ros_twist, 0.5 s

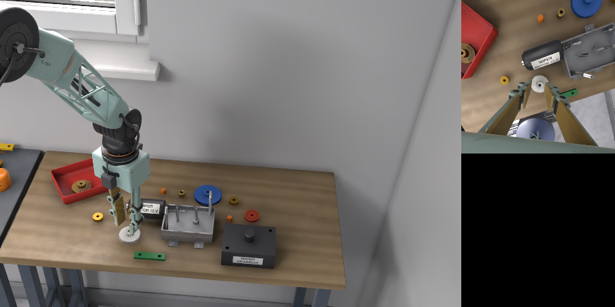R 769 -316 61, 0 0 -100, -47 -88 0, 38. Camera -290 -601 1237, 76 1 -65, 6 -100 5

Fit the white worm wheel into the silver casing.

twist: {linear: {x: -0.004, y: -0.009, z: -0.036}, angular: {x: 0.00, y: 0.00, z: 0.00}}
gripper: {position: 0.038}
